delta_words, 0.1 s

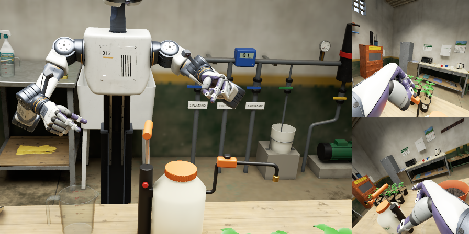R -270 530 1266, 92 40 -4, 2 -16 -99, 72, tips 15 -12 123, 16 105 124, 6 44 74, -10 40 67, -21 39 60. L 147 444 1332, -16 56 -81, -76 45 46, 0, tips 21 -44 81, 17 -48 125, 6 -43 74, -10 -40 67, -22 -38 59. Camera 904, 2 36 93, 100 -6 0

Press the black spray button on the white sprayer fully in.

R right 43 down 24 near 23 tipaway 4 cw 1 tipleft 4 open 1t500500500i500500500m500500500r500500499l500500500 L right 19 down 19 near 41 tipaway 4 cw 4 tipright 14t500500500i500500500m500500501r500500500l500500500
